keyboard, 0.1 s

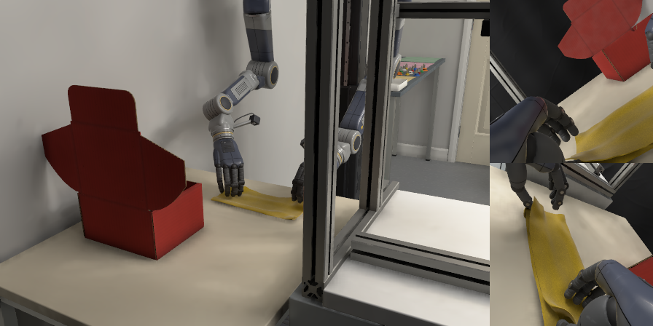R -41 532 1265, 0 100 -2, 26 -2 -97, 29, tips 15 25 124, 21 69 125, 4 69 125, -13 69 122, -28 71 109. L 129 517 1154, -37 81 -45, 46 58 67, 29, tips 14 -25 124, 21 -69 125, 4 -69 125, -13 -69 122, -28 -71 109. Base. Camera 549, -1 34 94, 100 3 0

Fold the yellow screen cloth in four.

R> r1 w1 z7 index 0 1 0 ring 0 1 0 little 0 1 0 L> z2
